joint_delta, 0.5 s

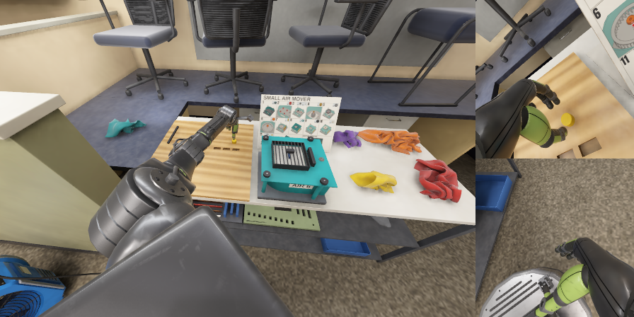R joints -31 14 0 63 85 -17 1, 141 -259 501, 16 70 -69, 54 -65 -53, 96, tips 15 -12 123, 21 106 124, 4 106 125, -13 107 122, -28 104 102. L joints 35 48 -9 50 28 -56 27, 530 645 841, 1 0 -100, -70 -71 -1, 42, tips 15 -18 124, 24 -76 126, 6 -75 125, -10 -40 66, -21 -39 59. Torso joints 454. Base. Head 50 47. Camera 71 64 1424, 44 53 -73, 77 -64 0

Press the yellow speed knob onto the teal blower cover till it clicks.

R500500500500499500501500t500500500i500500500m500500500r500500500l500500500 L505487496466495528493499t500500500r500500500l500500499 B500500500
